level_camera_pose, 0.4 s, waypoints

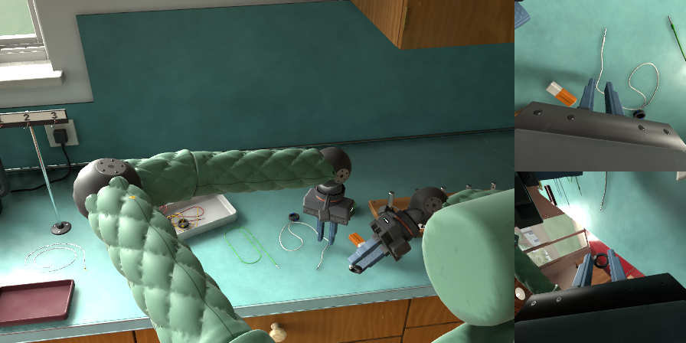R 211 831 855, -79 50 -35, 47 86 19, 28. L 156 856 973, 0 100 0, -89 0 46, 18. Camera 889, -1 56 83, 100 2 0
R553708464421550465547586519028 L539714493500600500411500546018

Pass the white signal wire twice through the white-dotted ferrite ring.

R553708464421550465547587519001 L539717493500600500411500546013
